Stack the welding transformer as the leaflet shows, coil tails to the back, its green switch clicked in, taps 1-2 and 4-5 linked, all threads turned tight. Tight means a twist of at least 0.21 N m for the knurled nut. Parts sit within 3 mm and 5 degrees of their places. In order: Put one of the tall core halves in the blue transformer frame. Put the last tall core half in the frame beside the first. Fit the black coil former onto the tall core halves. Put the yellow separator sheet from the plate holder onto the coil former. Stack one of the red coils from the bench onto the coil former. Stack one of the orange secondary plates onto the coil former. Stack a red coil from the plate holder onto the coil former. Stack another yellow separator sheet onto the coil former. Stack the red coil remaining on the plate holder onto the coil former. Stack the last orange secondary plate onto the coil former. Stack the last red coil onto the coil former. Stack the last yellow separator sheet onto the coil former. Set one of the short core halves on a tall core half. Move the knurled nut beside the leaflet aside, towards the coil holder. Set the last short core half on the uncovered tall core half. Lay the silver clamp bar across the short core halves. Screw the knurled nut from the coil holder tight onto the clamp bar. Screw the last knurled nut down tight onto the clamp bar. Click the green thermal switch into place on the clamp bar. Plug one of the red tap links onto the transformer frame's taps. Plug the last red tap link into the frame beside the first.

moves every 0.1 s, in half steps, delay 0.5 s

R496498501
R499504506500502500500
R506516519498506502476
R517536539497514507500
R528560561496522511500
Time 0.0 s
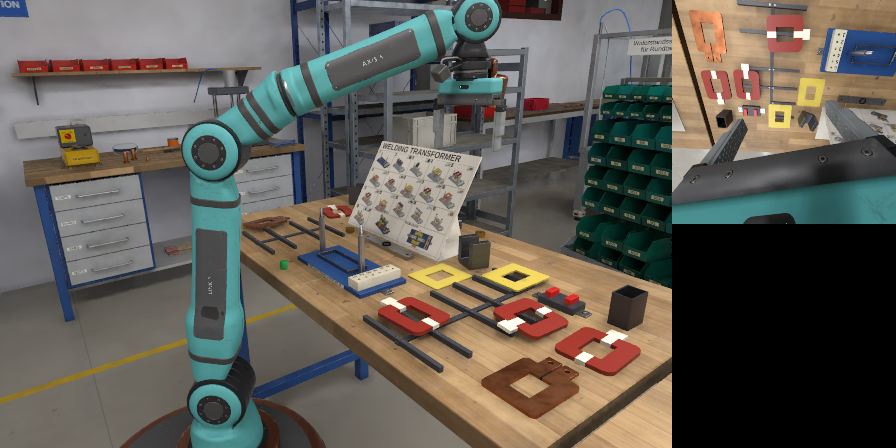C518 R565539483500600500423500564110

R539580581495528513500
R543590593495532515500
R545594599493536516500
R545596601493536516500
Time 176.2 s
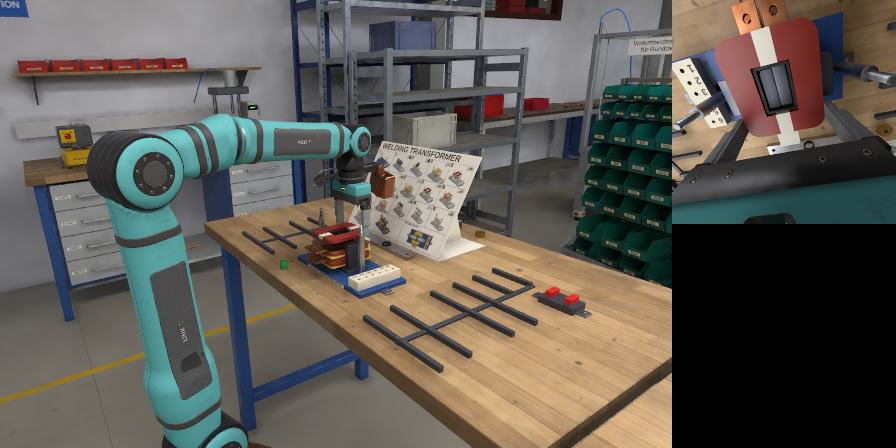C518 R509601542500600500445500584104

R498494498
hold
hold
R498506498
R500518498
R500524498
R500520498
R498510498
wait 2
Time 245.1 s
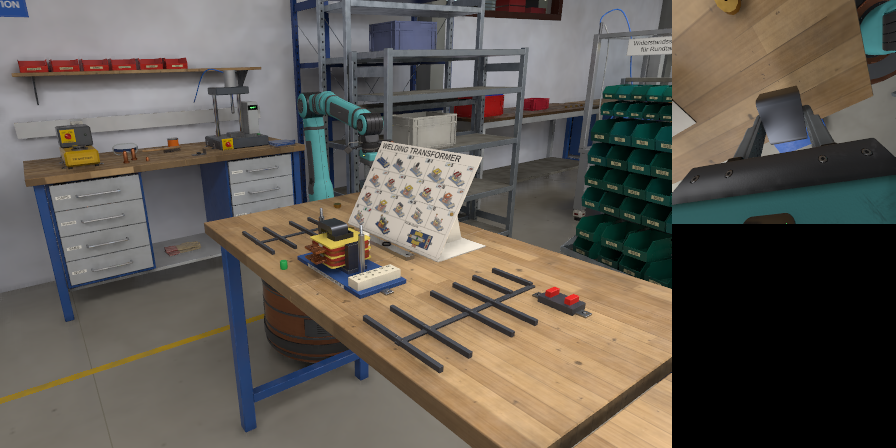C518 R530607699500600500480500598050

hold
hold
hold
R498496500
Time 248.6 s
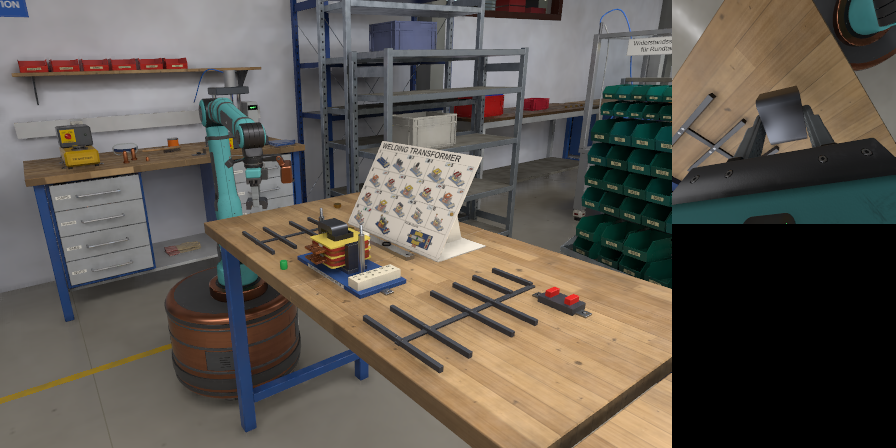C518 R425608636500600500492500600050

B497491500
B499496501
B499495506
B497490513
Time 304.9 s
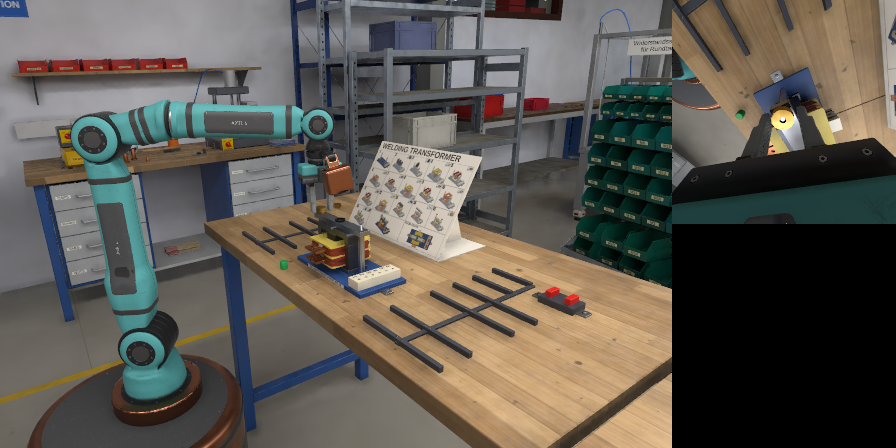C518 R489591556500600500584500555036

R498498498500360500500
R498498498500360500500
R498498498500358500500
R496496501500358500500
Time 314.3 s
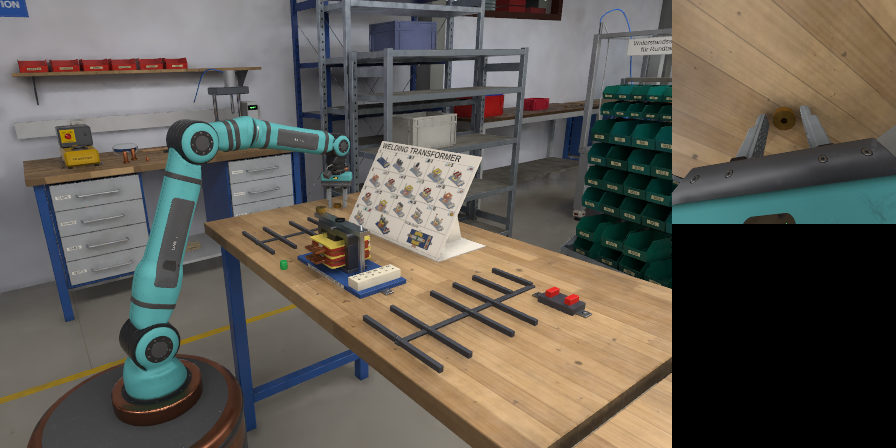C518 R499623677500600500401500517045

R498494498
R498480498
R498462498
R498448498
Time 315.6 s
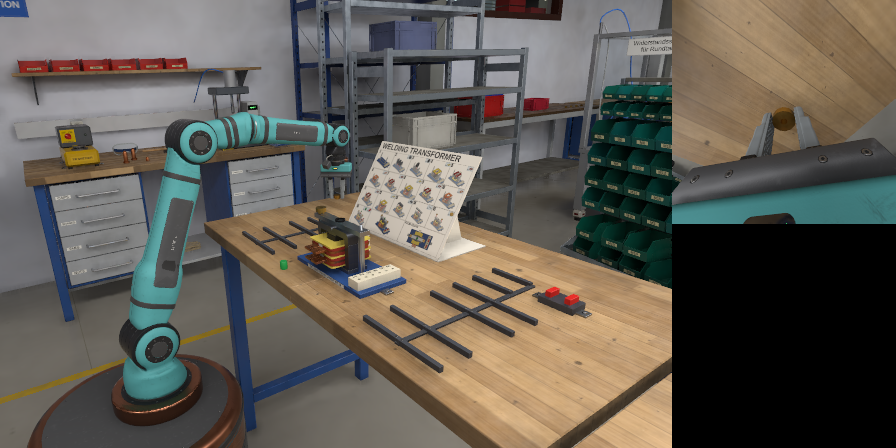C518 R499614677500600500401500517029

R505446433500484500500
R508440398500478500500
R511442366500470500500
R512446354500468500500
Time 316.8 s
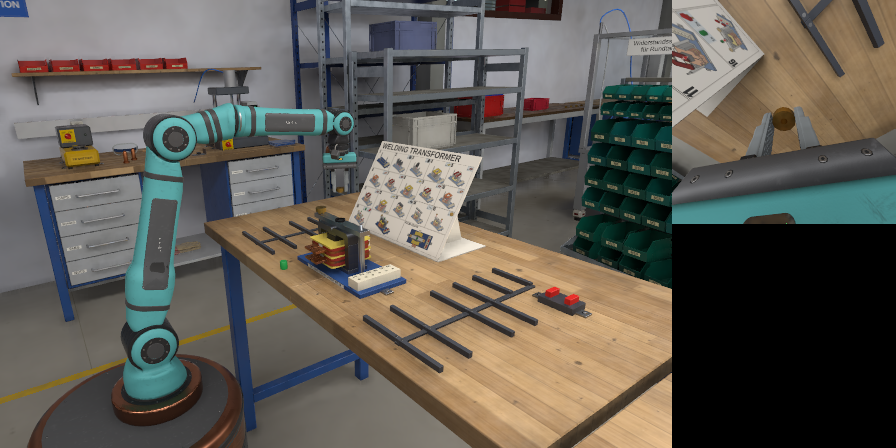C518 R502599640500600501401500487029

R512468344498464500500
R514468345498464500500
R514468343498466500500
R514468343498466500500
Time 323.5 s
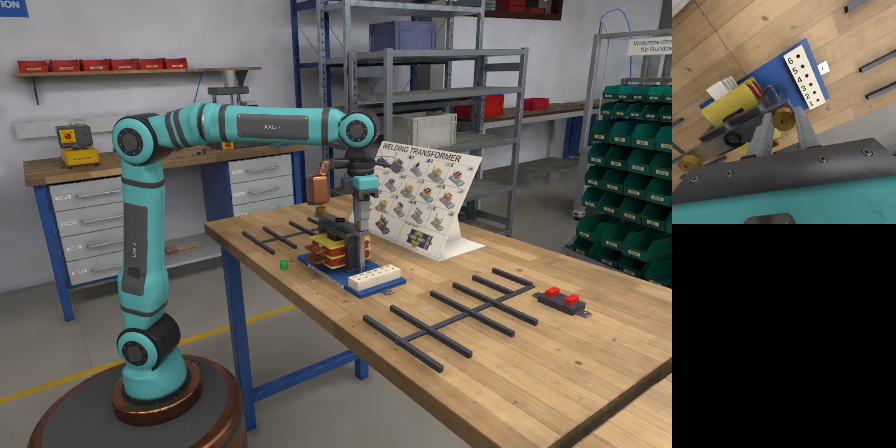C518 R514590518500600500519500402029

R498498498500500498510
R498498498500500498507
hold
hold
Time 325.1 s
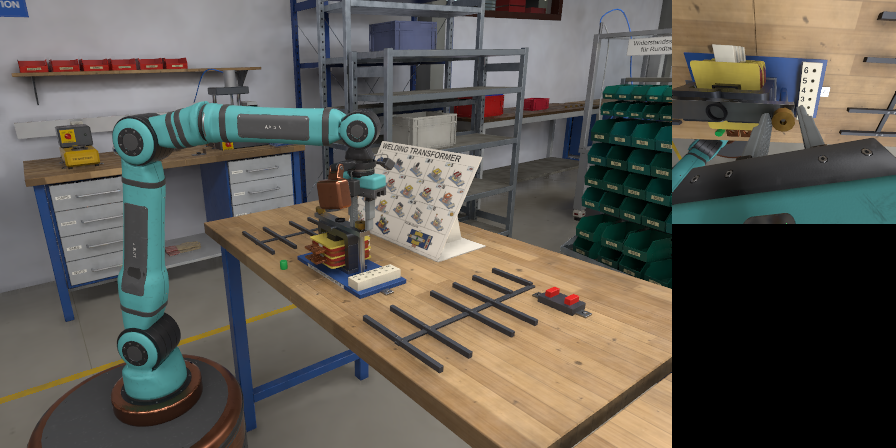C518 R515590517499600500588501452036

R498496500500360500500
R498498498500360500500
R496498499502360500500
R496498499502360500500
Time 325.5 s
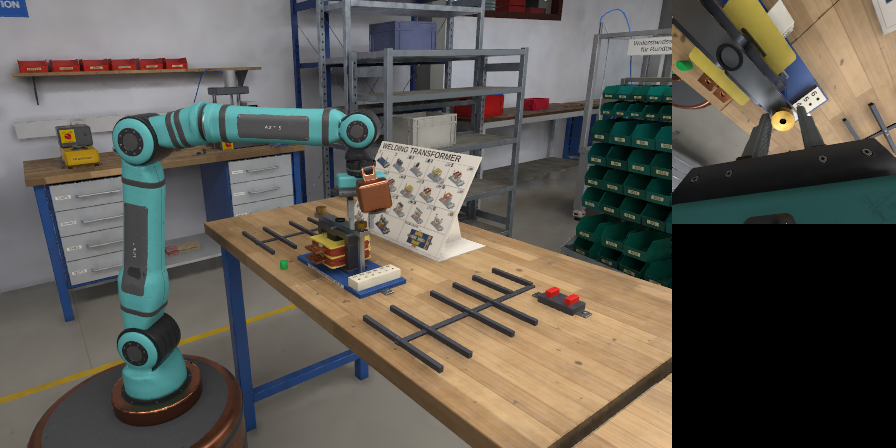C518 R514591517500600500594500533036

R496496501502360500500
R498496500500358500500
R498496500500358500500
R498498498500358500500
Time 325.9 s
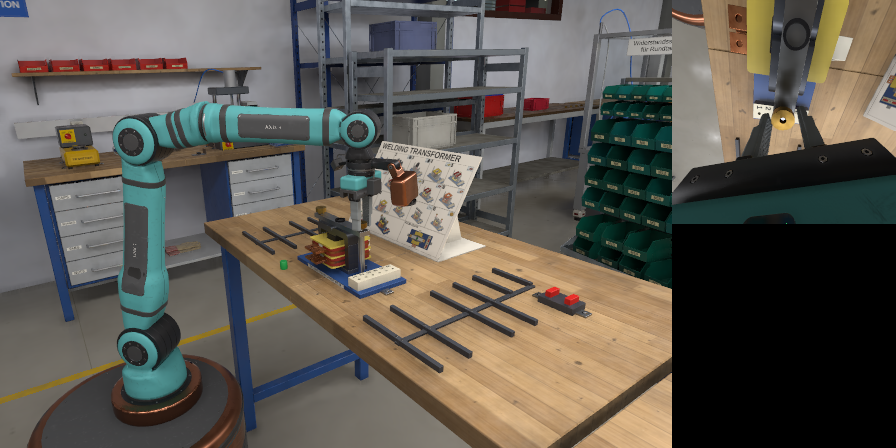C518 R515591517499600500539501592036

R498498498502360500500
R496498499502360500500
R498496500502360500500
R498496500500360500500
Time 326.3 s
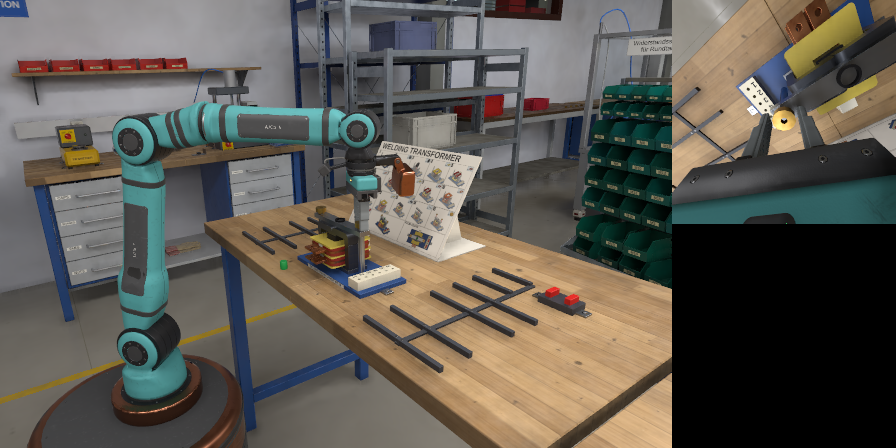C518 R515590517500600499458500591036

R498496500500360500500
R498498500500360500500
R496498499500368500500
R496498499500386500500
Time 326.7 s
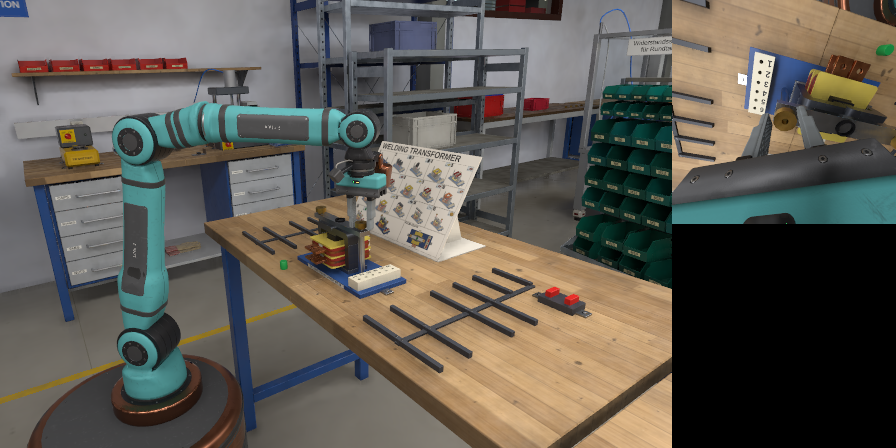C518 R514591517500600500405500530036

R496498499500418500500
R498496500
R498496500498482500500
hold
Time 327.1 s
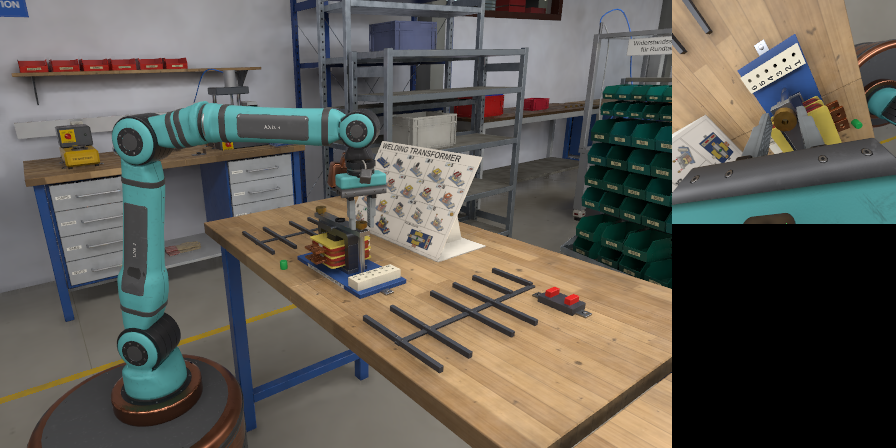C518 R515591517500600500413500451036

R498498500500500500464
hold
hold
R498498500
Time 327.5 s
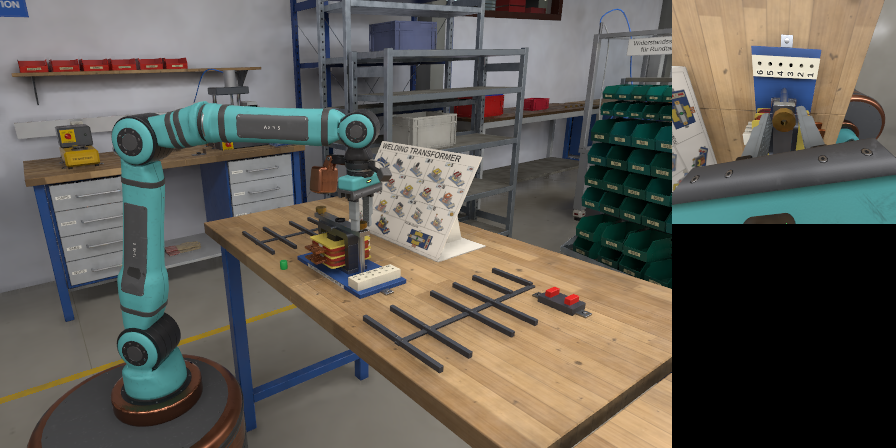C518 R515590517500600500436500423036

R498498500500514500500
R498498500500540500500
R498498500500576500500
R498498500500608500500
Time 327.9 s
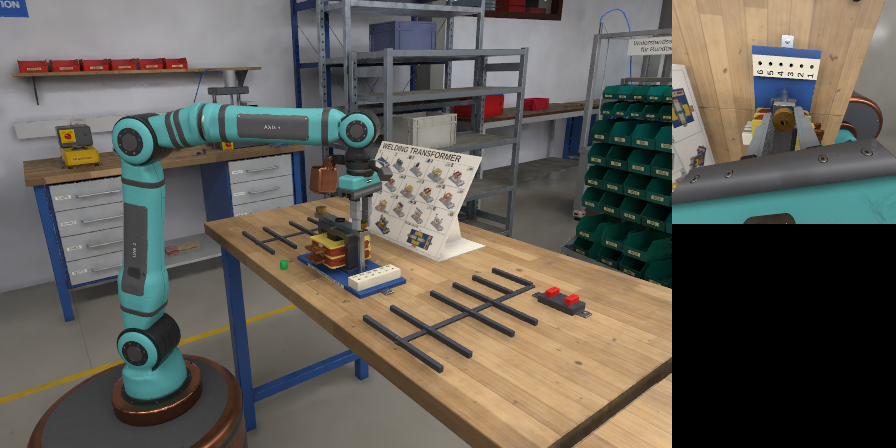C518 R514590517500600500436500423029

R498498500500628500500
R498498500500638500500
R498498500500642498500
R498498500500642498500
R500498500500642498500
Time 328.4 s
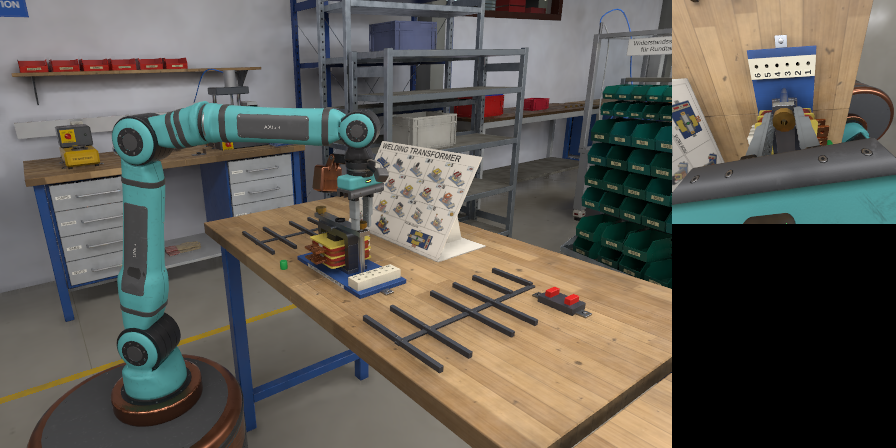C518 R514590517500600500418500443029

R500498500500642498500
R500498500500642498500
R500498500500642498500
R500498500500642498500
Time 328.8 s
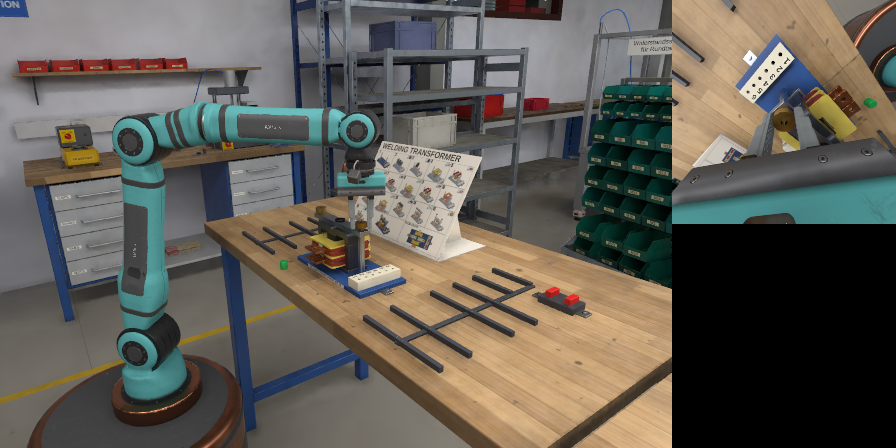C518 R514590517499600500402499519029

R500496500500642498500
R500496500498642498500
R500496500498642498500
R498496500498642500500
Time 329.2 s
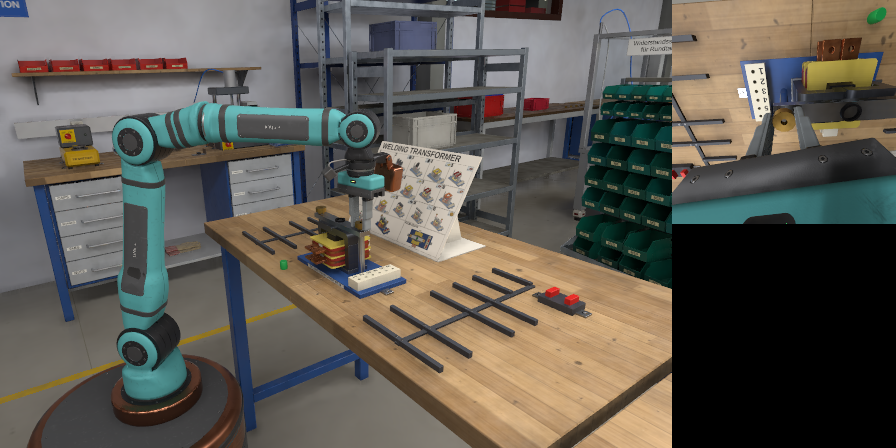C518 R514591517499600500448499585029

R498496500500642500500
R498496500500642500500
R498496500498642500500
R498496500498642500500
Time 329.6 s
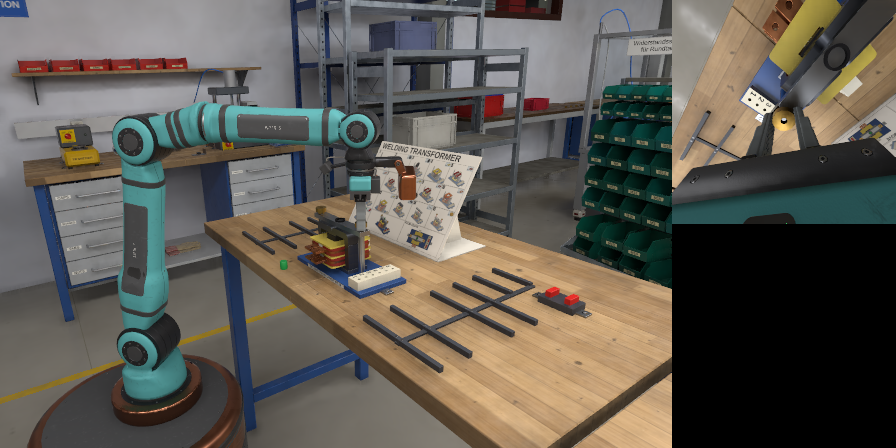C518 R514591517500600500529500596027

R498496500500642500500
R498496500500640500500
R500496500500640500500
R500496500500640500500
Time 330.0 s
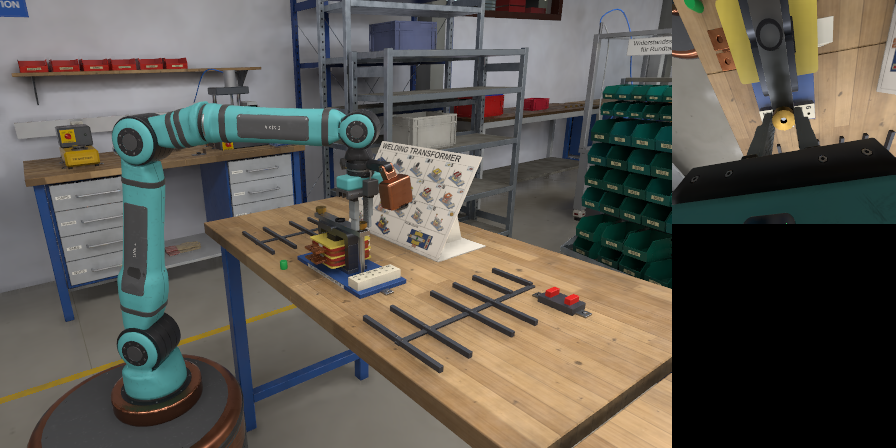C518 R514591517500600500590500543027

R500496502500642500500
R500496502500632500500
R502496500500614500500
R502496500500582500500
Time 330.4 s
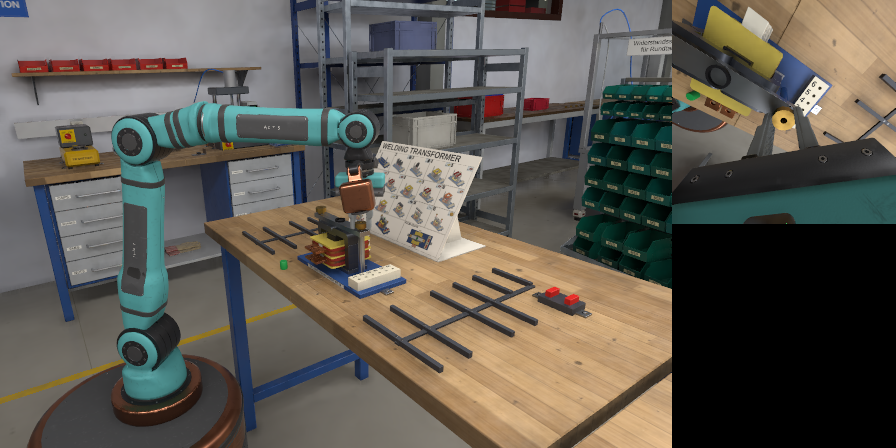C518 R514591517500600500592500462027

R502496500500546500500
hold
hold
hold
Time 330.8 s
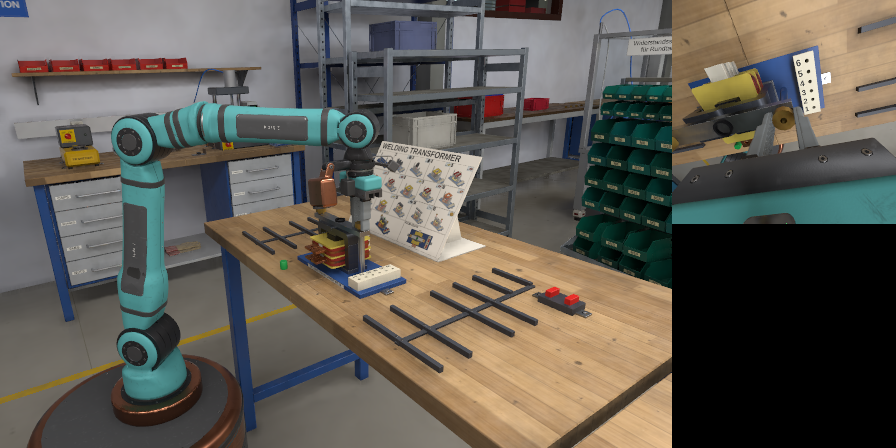C518 R514591517500600500537500407027

hold
R502496500500500498510
R502496500500500498509
hold
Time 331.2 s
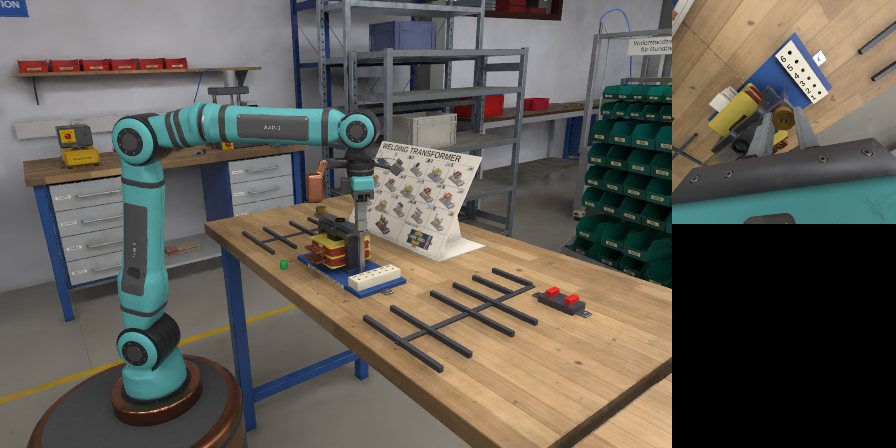C518 R514591517499600500510500400027

hold
R496496499500484498500
R496496499500458500500
R496496501500424500500
R496498501500394500500
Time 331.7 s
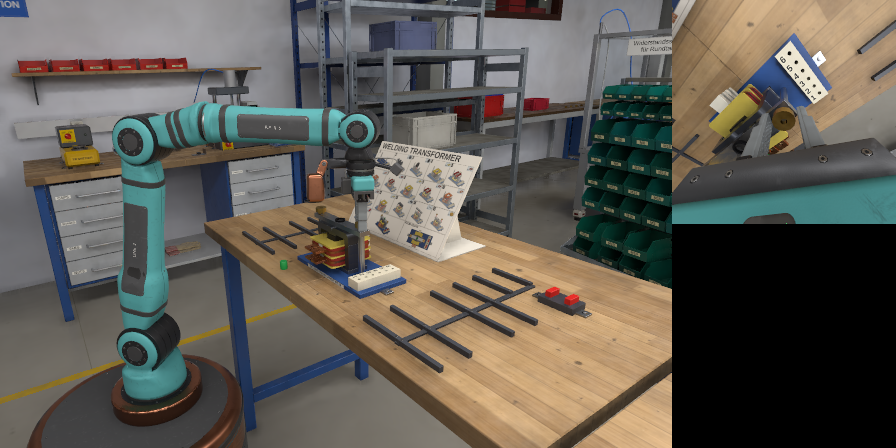C518 R515591517499600500509500400036

R496498501500374500500
R498498500500364500500
R498496500500360500500
R498496500500358500500
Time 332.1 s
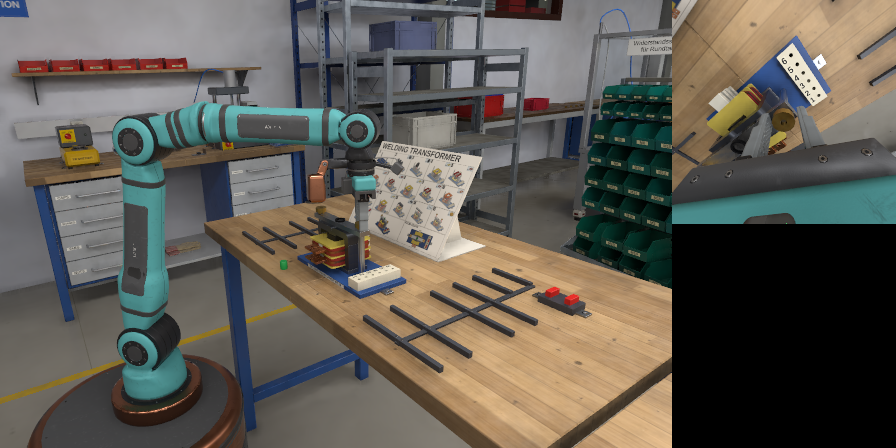C518 R515590517500600500523500403036

R496496499500358500500
R496498499500358500500
R496498499500360500500
R498498500502360498500
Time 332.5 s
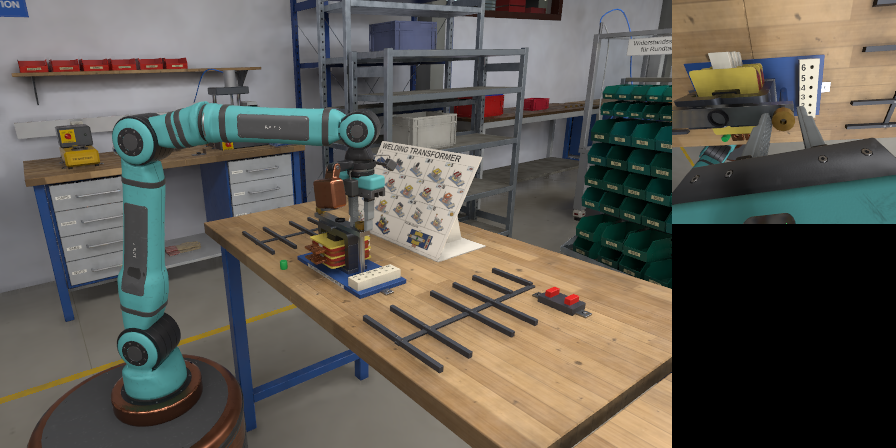C518 R515591517500600500582500443036

R498496500502360498500
R498496500502360500500
R496496499500360500500
R496498499500360500500
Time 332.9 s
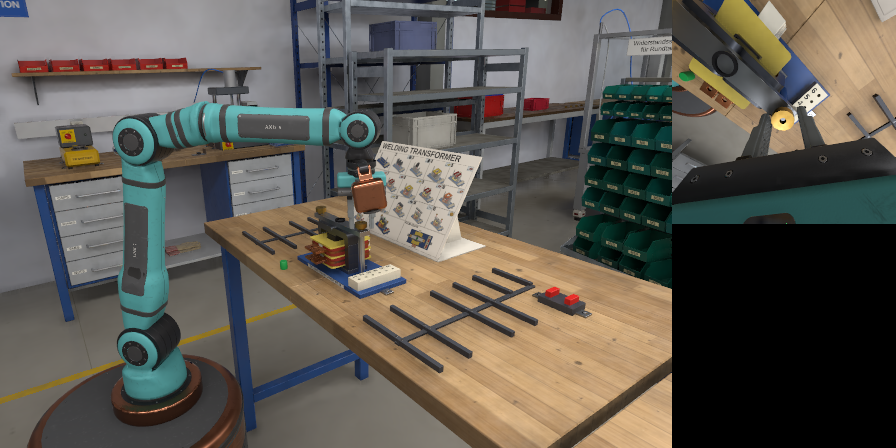C518 R514591517499600500597501523036

R496498499500358500500
R498498500502358500500
R498498500502358500500
R498498500502360500500
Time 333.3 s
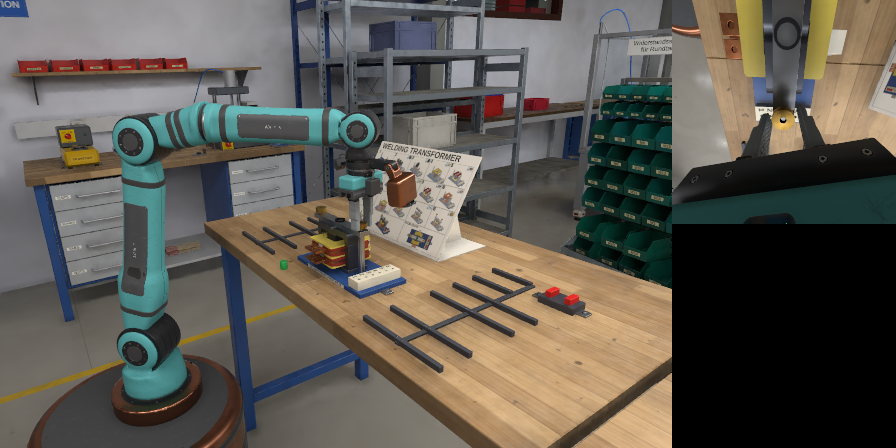C518 R515590517500600500549500587036

R498496498500360500500
R498496498500360500500
R498496498500360500500
R496498501500360500500
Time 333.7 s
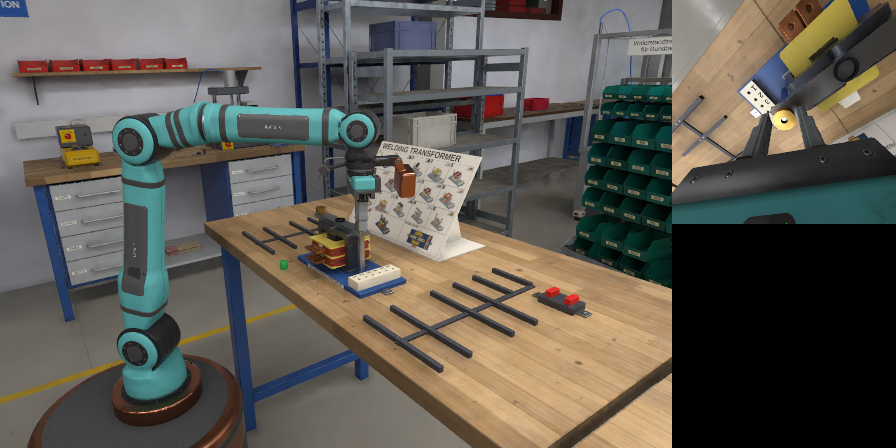C518 R514591517500600500468500595036

R496498501500360500500
R498498500500358500500
R498496500500368502500
R498496498500388502500
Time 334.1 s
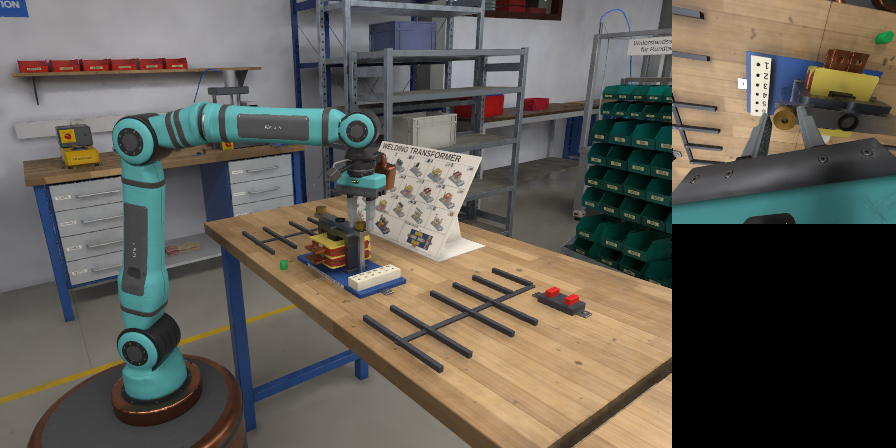C518 R515590517500600500408500540036

R498496500500420500500
R498498498500456500500
R496498501500482500500
hold
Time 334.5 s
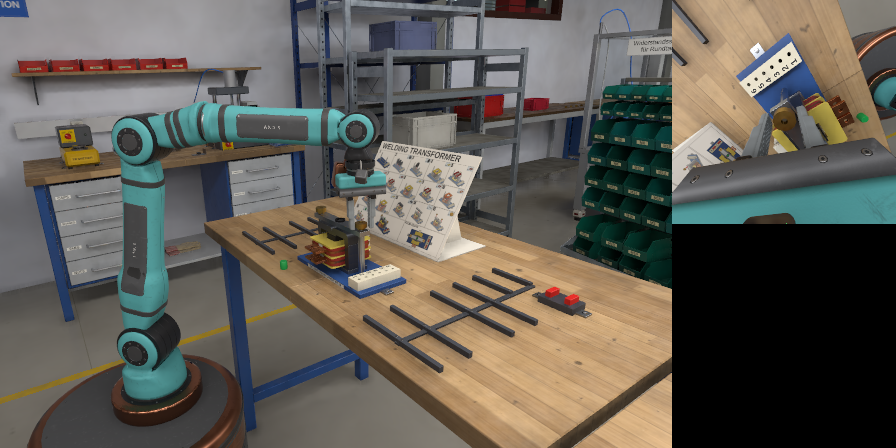C518 R514591517500600500409500459036

R496498501500500500464
hold
R498496498
hold
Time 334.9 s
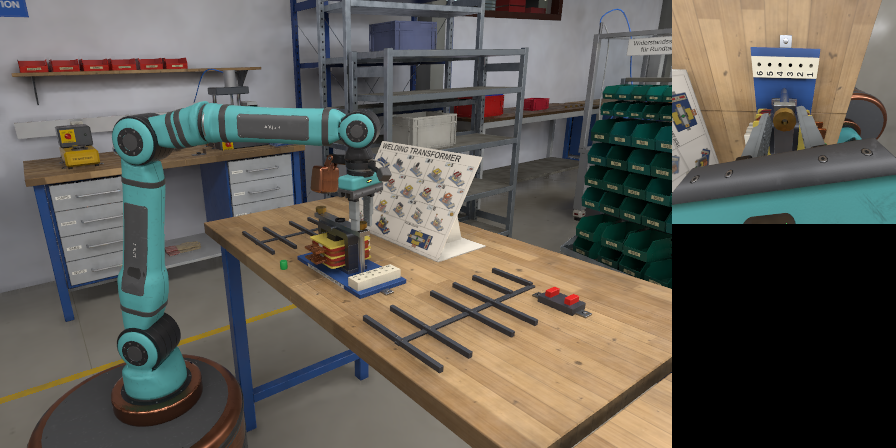C518 R515590517500600500436500423036

R498496500500514500500
R498496500500540500500
R498496500500576500500
R498496500500608500500
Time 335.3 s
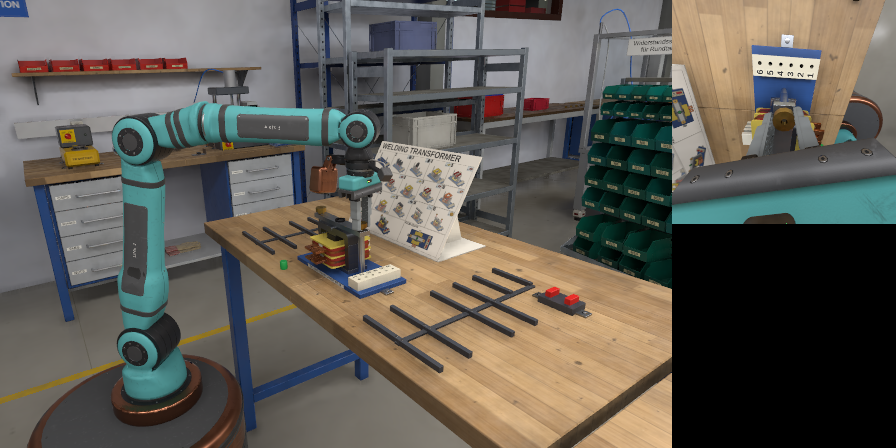C518 R514591517500600500436500423027

R498496500500628500500
R498496500500638500500
R498496500500640500500
R500496500500642500500
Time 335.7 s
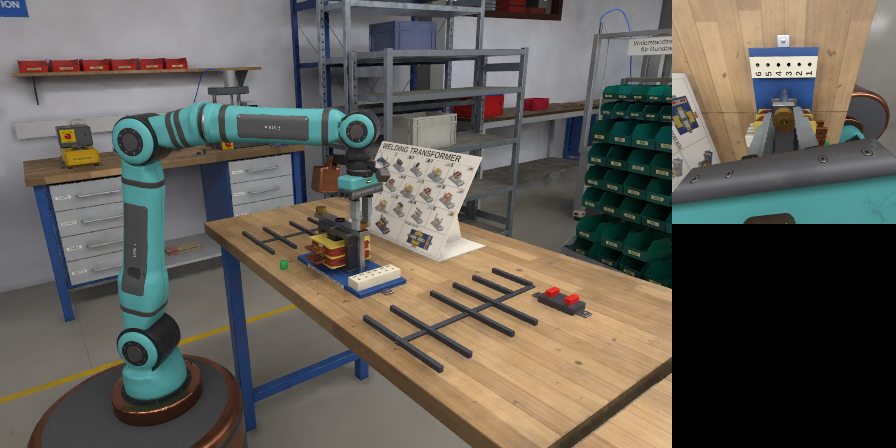C518 R514591517500600500423500437027

R500496500500642500500
R500496500500642498500
R500496500500642498500
R500496500500642498500
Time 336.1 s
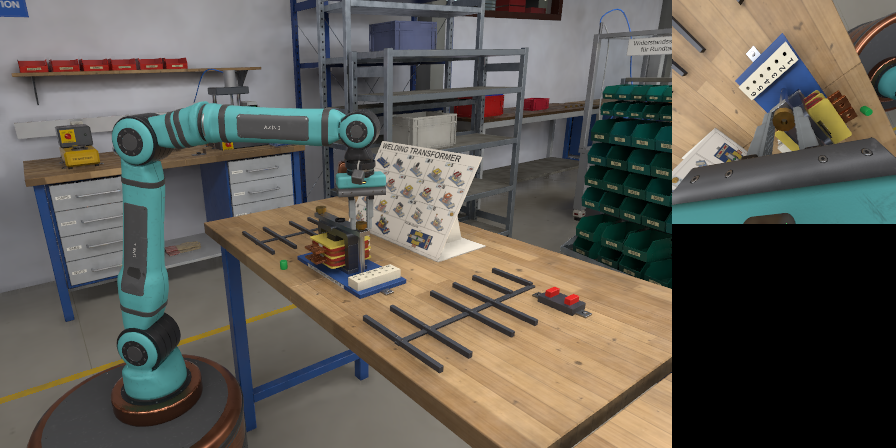C518 R514591517500600500400500509027

R500496500500642498500
R500496500498642498500
R502496500498642498500
R502496500498642500500
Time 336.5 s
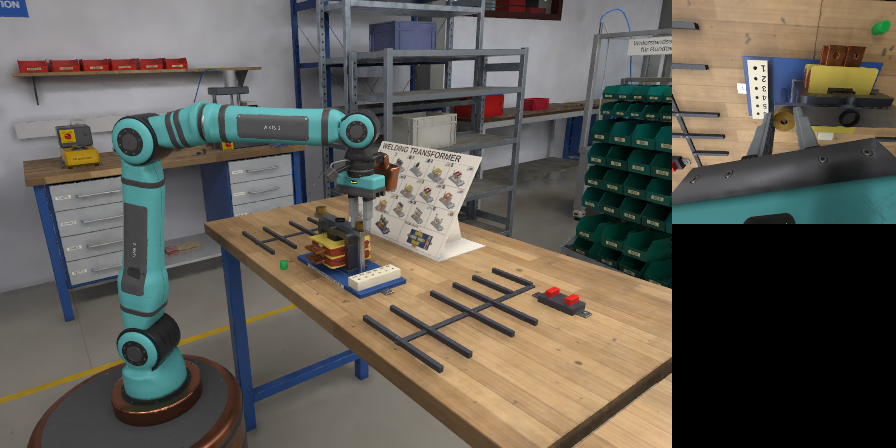C518 R514591517499600500439499580027

R502496498498642500500
R502496498498642498500
R502496498498642498500
R502496498498642498500
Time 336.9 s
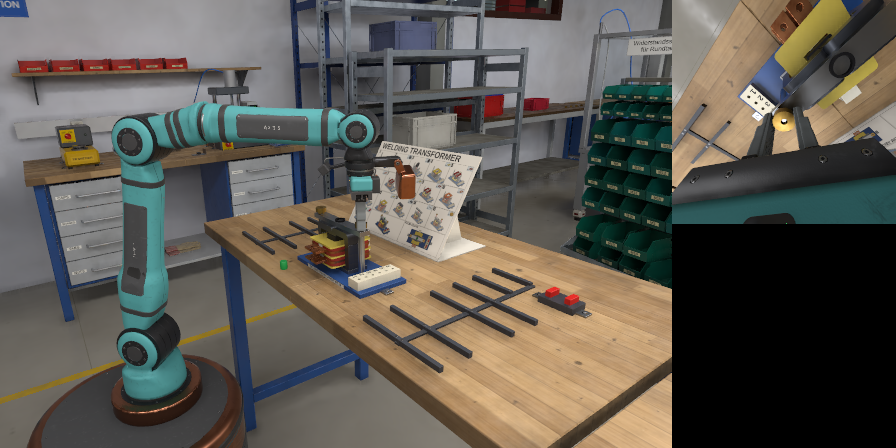C518 R514591518500600500518500598027

R500496498498642498500
R500496498498642500500
R500496498498642500500
R500494498498642500500
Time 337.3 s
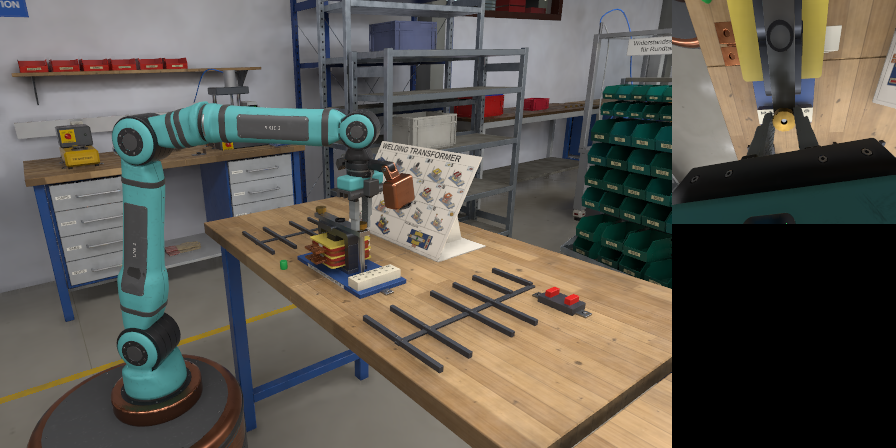C518 R514591518500600501585500553027

R500494498498642500500
R500494498498642500500
R500494498500632500500
R498494498500614500500
